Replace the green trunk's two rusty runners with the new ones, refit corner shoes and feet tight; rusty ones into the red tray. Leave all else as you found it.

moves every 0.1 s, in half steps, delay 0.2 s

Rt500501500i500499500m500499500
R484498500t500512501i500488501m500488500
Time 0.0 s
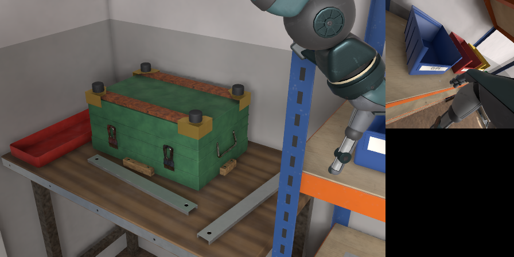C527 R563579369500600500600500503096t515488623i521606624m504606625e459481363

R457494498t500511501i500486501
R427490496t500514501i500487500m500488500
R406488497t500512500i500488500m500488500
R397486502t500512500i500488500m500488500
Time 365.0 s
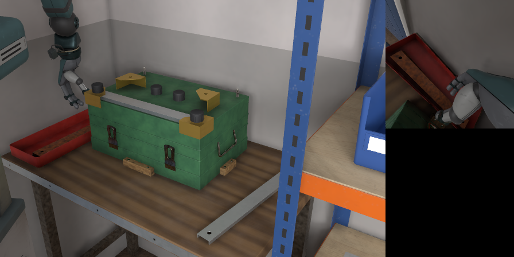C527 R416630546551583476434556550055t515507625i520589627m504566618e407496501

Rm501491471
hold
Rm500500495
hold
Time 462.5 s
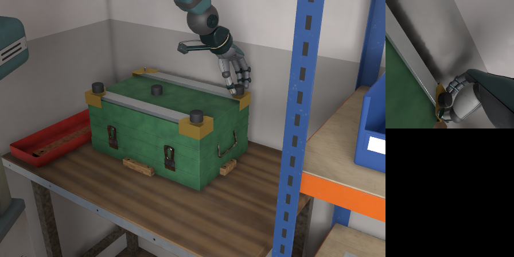C527 R531609518525596485552500585042t515518624i521575625m504575625e464488467

hold
Rt500504500i500496500m500495500
Rt500503500i500496500m500495500
Rt500503500i500496500m500495500
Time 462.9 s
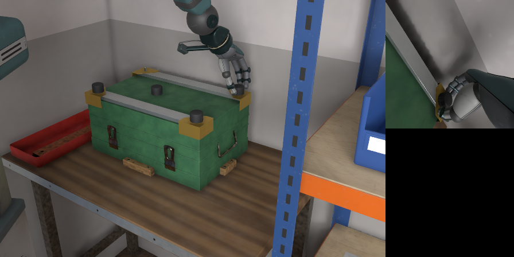C527 R531609518525596485552500585035t515522624i521572625m504571625e464488467

Rt500503500i500496500m500495500
Rt500504500i500501500m500495500
Rt500504500m500500499
Ri499496499m500498499
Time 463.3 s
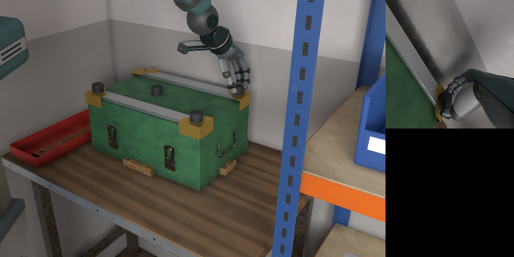C527 R531609518525596485552500585028t515525624i522569625m504566626e464488467

Rt501513497i499489498m500494498
Rt502520494i499484496m500491497
Rt502517495i500488497
R500500497503506503500t501517495i500488497m501492497
R501498498509514508500
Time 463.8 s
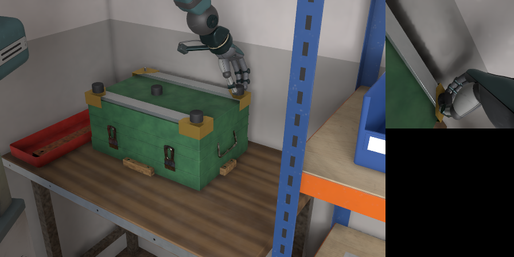C527 R531610518525596485552500585024t515527624i521567625m504565625e464488467

R501498498514522512500
R503498497515526513500t502520494i499487496m500491497
R504498495517526511500t504523493i498486496m500490497
R504498495517526511500t506525491i498484495m500489496
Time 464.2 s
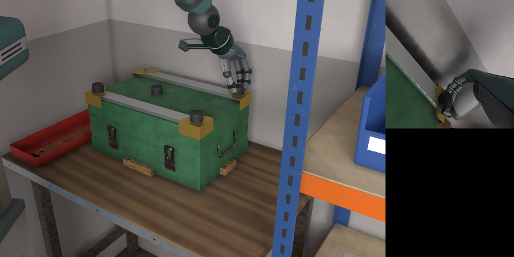C527 R531610518517598490563497577024t513527624i522566625m504565625e464488467

R504498495515526513500
R504498495515528513500
R504498493517528511500t509524492
R504496493517528511500
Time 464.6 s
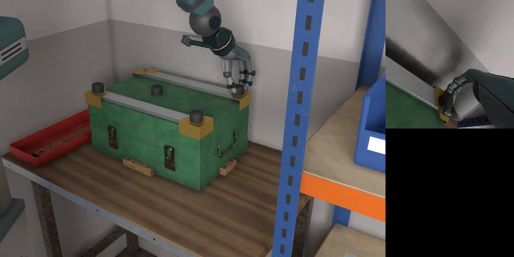C527 R531610518507600499577495564022t510528623i522566625m504565625e465488466

R504496495517526511500
R504498495517526511500t512523492
R502498494517528511500
R502498494518528513500
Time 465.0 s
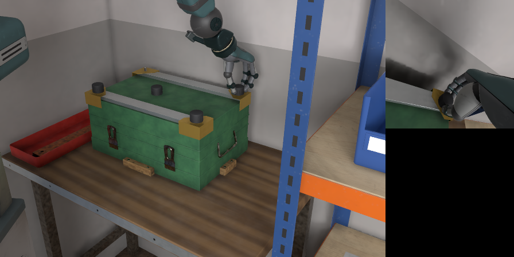C527 R531610518499599511588496548021t508529623i522565625m504564625e466488465

R502498494517526511500t515523493
R502496494515524510500
R502498494511518509500t518523492i498484494
hold
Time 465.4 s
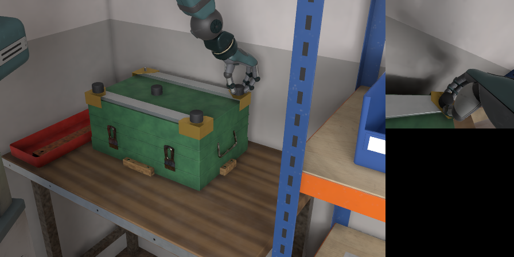C527 R531610518494597522595499531020t507530623i522565625m504564625e466488464

Rt519523492
hold
Rt521523492
R500500500500500500500
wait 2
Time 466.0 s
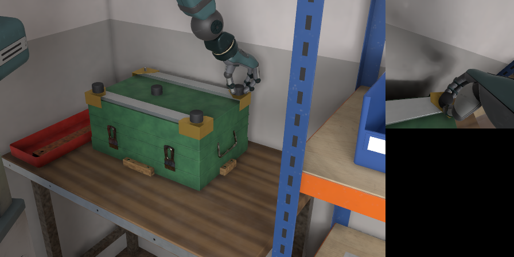C527 R531610517493597524596500528020t507530623i521565625m504564625e466488464

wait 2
R500498497t515516496i499488496m500493498
R501498496t504505499i500496499m500498499
R502496494502504501500t500499500i500501500m500501500
Rt500497500i500503500m500503500
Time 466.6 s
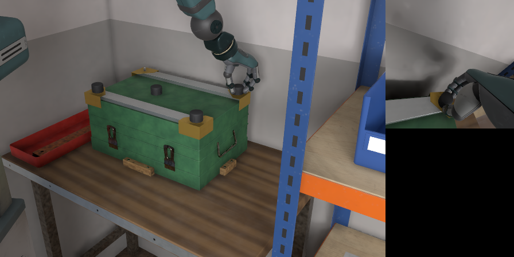C527 R531610518493597524596500528020t508530623i522566625m504564625e466488464

Rt501494500i499505500m500505500
Rt505488501i499511500m500511500
Rt507489501i499509500m500509500
Rt506494501i500504500
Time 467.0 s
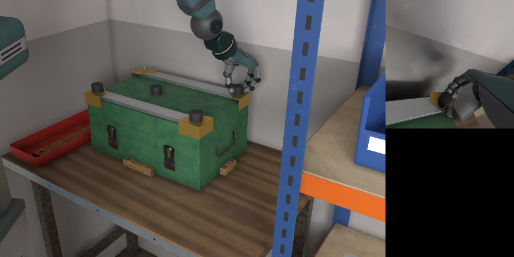C527 R531609517493597525596500527030t507525623i521571626m504569625e466488464

hold
hold
Rt501501500i500499500
hold
hold
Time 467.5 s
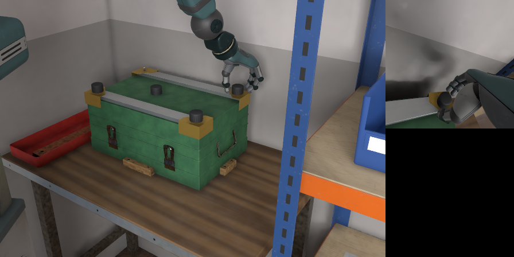C527 R532609517493597525596501527044t514517624i521577626m504576625e466488464

R500480500
R497458500500498500500
R483450504498494499500
R465456507495488496500
R433474514491480495500
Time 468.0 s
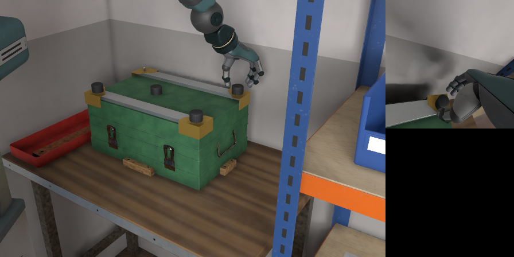C527 R530603517493597524596500528044t515517624i521576626m504576625e464482463

R405490520488472495500
R391498521487468494500
R388500521488466493500
R390502522488464493500
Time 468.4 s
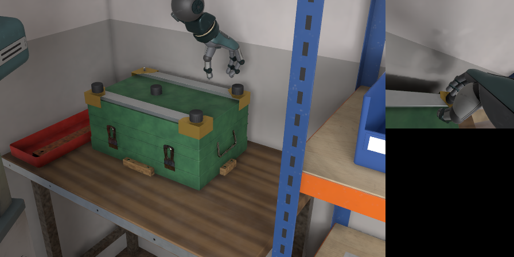C527 R513599520493598516589499545044t515517624i521576626m504576625e457474466

R391502524487464494500
R394500523488464493500
R397500520490464494500
R406506518490468494500
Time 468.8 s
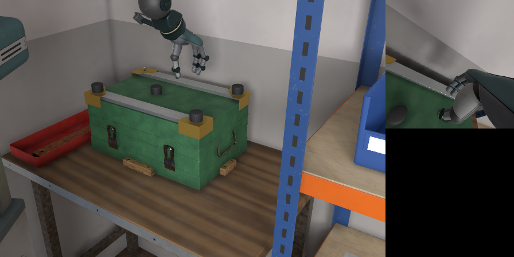C527 R491600523496600506574499567044t515517624i521576626m504576625e448468470

R419514516492472494500
R448524512495482496500
R478530508
R495524503
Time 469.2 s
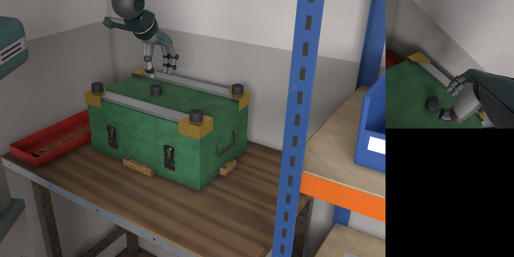C527 R476602526501600500560500580044t515517624i521576626m504576625e442468475

hold
hold
hold
hold
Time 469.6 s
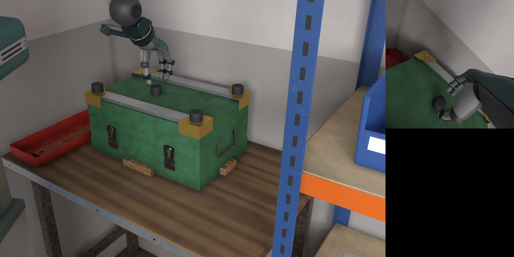C527 R475605526500600500559500580044t515517624i521576626m504576625e443470476

R500500500
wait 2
R499516502500500500500
R496532502
R496536502
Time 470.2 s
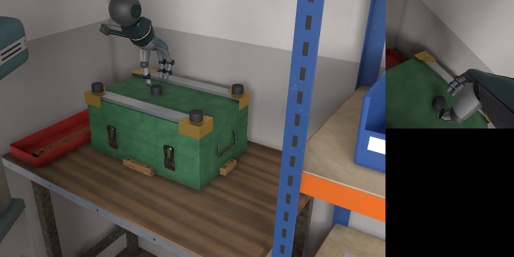C527 R475605526500600500559500580044t515517624i521576626m504576625e443471477

R497530500
R500516500
R500506500
hold
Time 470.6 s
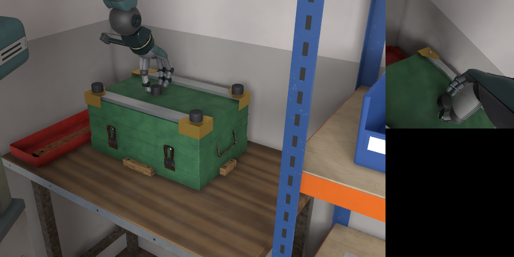C527 R474612526500600500559500581044t515517624i521576626m504576625e444476479

Rt500504500i500494500m501495500
hold
Rt500504500i500494499m500495500
Rt500503500i500494499m500495500
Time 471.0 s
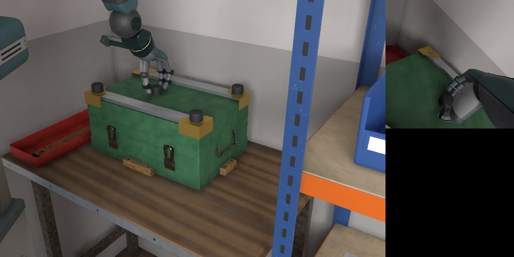C527 R474612527500600500559500581037t515520624i521572626m504573625e444476479

Rt500503500i500495500m500495500
Rt500503500m500495500
Rt500504500i500496500m500495500
Rt500499500i500501500m500495500
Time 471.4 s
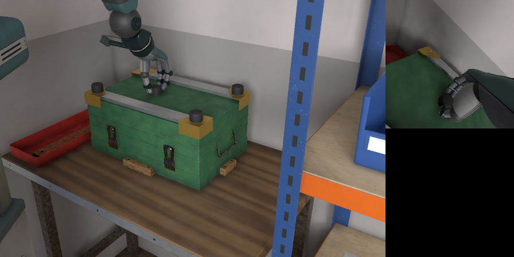C527 R474612527500600500559500581029t515523624i521567625m504567625e444476479

Rt501500500i500499500m500499500
Rt501505499i500497499
Rt500508499i500495499m500500499
Rt500505499i500498499
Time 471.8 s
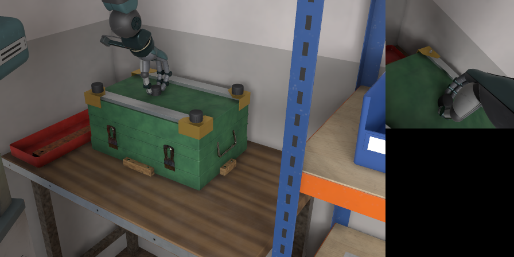C527 R474612526500600500559500581028t516523624i521565625m504565626e444476479

Ri500497499m500498499
Rt500505499
Ri499496499
Rt500506499
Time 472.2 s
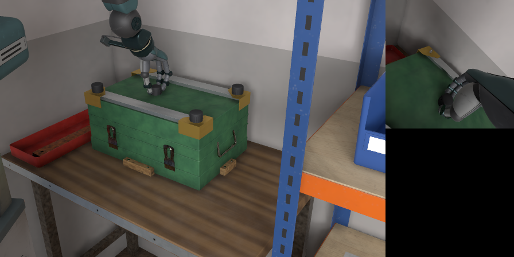C527 R474612527500600500559500581026t515524624i521565625m504565625e444476479

hold
R500496500i500496499
R500482500t500506499i500495499m500497499
R500466500
R498456506500498500500t500507499
